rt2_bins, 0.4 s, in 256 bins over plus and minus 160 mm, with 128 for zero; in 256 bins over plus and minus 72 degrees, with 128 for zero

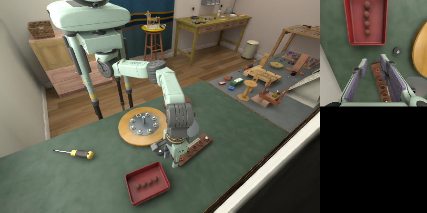R 879 -9 84, 0 0 -100, -98 19 0, 34. Base. Camera 1083 -218 619, -61 43 -67, 56 83 2

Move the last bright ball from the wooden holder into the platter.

0 123 200 128 128 128 128 184 128 128 128
